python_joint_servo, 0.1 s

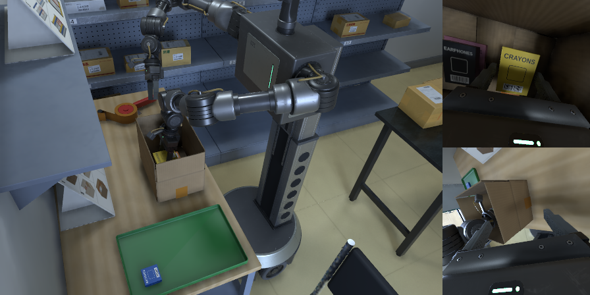R joints 105 65 -118 124 -39 5 -26, 464 -265 241, 21 55 -81, -4 -82 -57, 110. L joints 81 -18 -116 71 -65 -11 -3, 481 -96 55, 17 -1 -98, -5 -100 0, 80. Torso joints 818. Base. Camera 807 938 1123, -36 -63 -68, -89 45 6
right.servo_j([1.828, 1.131, -2.060, 2.158, -0.680, 0.088, -0.460])
right.gripper.move(0.110)
left.servo_j([1.416, -0.307, -2.024, 1.233, -1.127, -0.184, -0.049])
left.gripper.move(0.080)
torso.move(0.818)
base.move(0.000, 0.000, 0.000)

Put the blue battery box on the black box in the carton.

right.servo_j([1.827, 1.132, -2.060, 2.158, -0.679, 0.088, -0.460])
left.servo_j([1.430, -0.303, -2.012, 1.253, -1.139, -0.181, -0.038])
